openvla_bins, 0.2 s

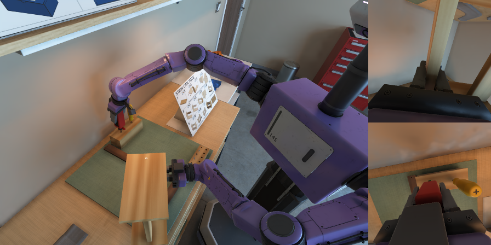R -334 -28 971, -32 58 75, 47 -59 66, 46. L -119 195 723, -99 2 -13, 11 69 -72, 20. Base. Camera 874, 9 -71 -70

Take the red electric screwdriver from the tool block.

127 128 128 128 128 128 98 128 128 128 128 128 128 0 128 128 128
